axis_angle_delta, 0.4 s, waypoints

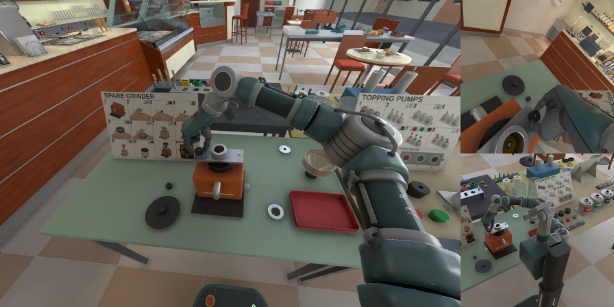R 480 144 202, 0 0 -100, -36 93 0, 10, tips 15 30 124, 15 65 125, 7 45 63, -10 43 56, -22 42 51. Base. Head 6 46. Camera 135 7 554, 69 7 -72, 10 -99 0

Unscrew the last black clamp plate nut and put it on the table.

position: 0.0 0.1 0.1; rotation: 0.00 0.00 1.00 52.7; gripper: 0.0; thumb: 0.1 1.5 -0.5; index: 0.2 -1.7 -0.5; middle: 0.0 0.0 0.0; ring: 0.0 -0.1 0.0; little: 0.0 0.0 0.0
base: 0.0 0.0 0.0
